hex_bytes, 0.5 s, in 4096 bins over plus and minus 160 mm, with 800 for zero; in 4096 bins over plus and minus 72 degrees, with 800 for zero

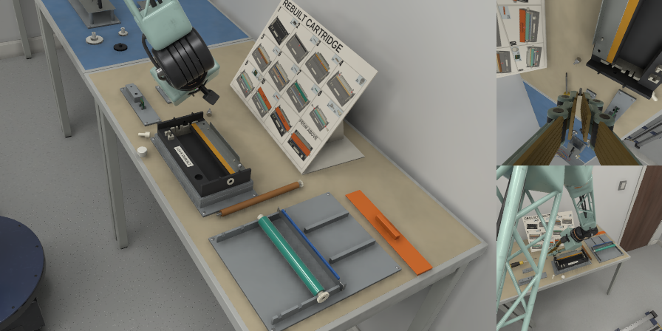R -89 685 1047, -4 67 74, -75 47 -46, 8. Base. Camera 818, 6 66 75, 100 -8 0

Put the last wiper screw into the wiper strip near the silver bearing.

9137B7771ADE7D9BF3F7C800800800
